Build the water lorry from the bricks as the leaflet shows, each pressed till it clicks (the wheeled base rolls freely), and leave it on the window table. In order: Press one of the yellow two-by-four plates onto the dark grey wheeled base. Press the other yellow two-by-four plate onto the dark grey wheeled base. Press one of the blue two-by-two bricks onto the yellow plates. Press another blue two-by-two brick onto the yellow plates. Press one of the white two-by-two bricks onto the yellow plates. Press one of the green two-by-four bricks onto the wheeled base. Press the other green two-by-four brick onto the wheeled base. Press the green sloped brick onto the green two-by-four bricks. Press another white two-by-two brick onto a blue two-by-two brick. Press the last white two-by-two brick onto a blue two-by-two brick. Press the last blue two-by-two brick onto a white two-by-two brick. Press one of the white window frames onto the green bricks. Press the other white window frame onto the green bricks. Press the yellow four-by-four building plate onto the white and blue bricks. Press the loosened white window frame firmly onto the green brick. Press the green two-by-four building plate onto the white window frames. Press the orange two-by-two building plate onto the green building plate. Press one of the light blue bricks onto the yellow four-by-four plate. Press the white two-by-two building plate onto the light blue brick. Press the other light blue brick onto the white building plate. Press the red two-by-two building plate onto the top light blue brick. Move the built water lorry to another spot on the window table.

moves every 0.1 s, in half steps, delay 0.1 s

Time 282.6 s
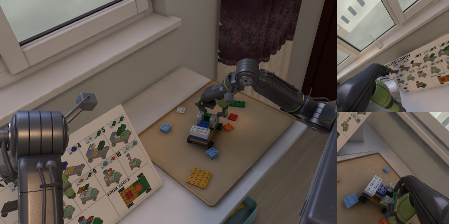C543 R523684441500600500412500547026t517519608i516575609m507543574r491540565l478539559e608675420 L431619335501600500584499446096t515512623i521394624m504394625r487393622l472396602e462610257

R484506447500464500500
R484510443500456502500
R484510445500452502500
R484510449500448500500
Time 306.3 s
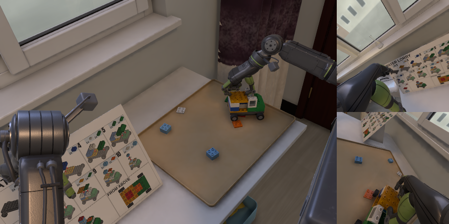C543 R551686467498600493400498501032t516515608i516579608m507543574r490540566l479539559e634653428 L431619335501600500584499446096t515512623i521394624m504394625r487393622l472396602e462611258

hold
R500502500
R500504500
R502504498
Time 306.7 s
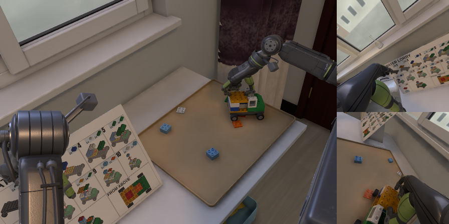C543 R550686468498600493400498501032t516515608i516579608m507543574r490540566l479539559e634653429 L431619335501600500584499446096t515512623i521394624m504394625r487393622l472396602e462611258

R502504498
hold
R500504498
hold
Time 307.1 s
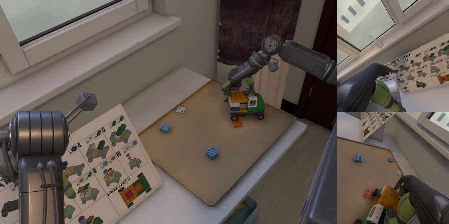C543 R550687468498600493400498501031t516515607i516579608m507543574r490540566l479539559e633653428 L431619335501600500584500446096t515512623i521394624m504394625r487393622l472396602e462611258

hold
R502498496t499497504i499502504
R502492496
R502492498t499496505
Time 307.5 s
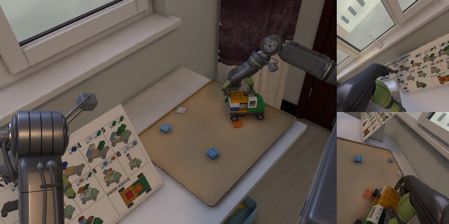C543 R550686468498600493400498501033t515514609i515581611m507543574r490540566l479539559e633653429 L431619335501600500584499446096t515512623i521394624m504394625r487393622l472396602e462611258

hold
hold
R502502498
R502502498t500501499
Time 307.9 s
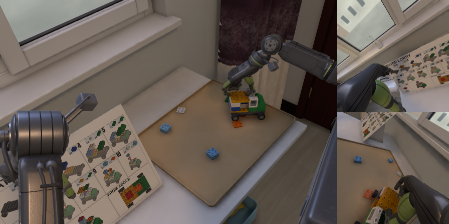C543 R550686468498600493400498501036t515511613i515581612m507543574r490540566l479539559e633653429 L431619335501600500584499446096t515512623i521394624m504394625r487393622l472396602e462611258

R502504498t500501498
R502506498
R500506498t500501499
hold
